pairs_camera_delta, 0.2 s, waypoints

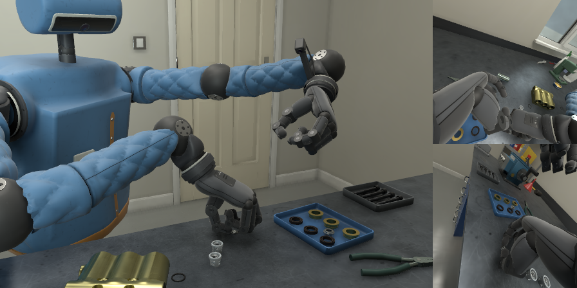R 36 170 750, 4 96 27, 98 2 -19, 1, tips 17 32 107, 25 56 109, 6 44 68, -13 41 61. L 121 -3 713, -77 63 -12, -47 -42 78, 11, tips 17 -27 107, 26 -65 109, 6 -43 75, -13 -40 67. Camera 365, 0 -96 -27

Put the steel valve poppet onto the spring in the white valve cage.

R: position x=-1 y=-13 z=-5 rotation rx=-0.1 ry=-0.1 rz=+0.1 grip=-1 thumb thumb_x=+0 thumb_y=+3 thumb_z=-1 index index_x=-1 index_y=-4 index_z=-2 middle middle_x=+0 middle_y=+0 middle_z=+0 ring ring_x=+0 ring_y=+1 ring_z=-1 | L: position x=+0 y=+0 z=+0 thumb thumb_x=+0 thumb_y=+0 thumb_z=+0 index index_x=+0 index_y=+0 index_z=+0 middle middle_x=+0 middle_y=-1 middle_z=-1 ring ring_x=+0 ring_y=+0 ring_z=+0
